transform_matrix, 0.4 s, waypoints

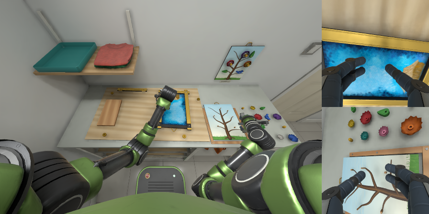R 422 -538 898, 42 -39 -82, -91 -12 -40, 39, tips 0 -28 146, 12 28 147, -12 27 147. L 581 -48 885, 8 0 -100, 100 -2 8, 38, tips 0 28 146, 12 -27 146, -12 -27 147. Base. Head 0 55. Camera 105 -8 1538, 57 1 -82, 0 -100 -1
right matrix: -0.059 -0.907 0.416 0.422 -0.915 -0.118 -0.387 -0.538 0.400 -0.404 -0.823 0.898; gripper: 0.039; thumb: 0.000 -0.028 0.146; index: 0.012 0.028 0.147; middle: -0.012 0.027 0.147
left matrix: 0.024 0.997 0.075 0.581 1.000 -0.024 0.000 -0.048 0.001 0.075 -0.997 0.885; gripper: 0.038; thumb: 0.000 0.028 0.146; index: 0.012 -0.027 0.146; middle: -0.012 -0.027 0.147
base: 0.000 0.000 0.000
head: 0.001 0.961

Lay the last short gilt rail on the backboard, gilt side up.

right matrix: -0.060 -0.907 0.417 0.422 -0.913 -0.119 -0.390 -0.536 0.403 -0.404 -0.821 0.900; thumb: 0.000 -0.029 0.146
left matrix: 0.025 0.997 0.075 0.581 1.000 -0.025 -0.003 -0.046 -0.001 0.075 -0.997 0.885
base: 0.001 0.106 -0.002
head: 0.001 0.960
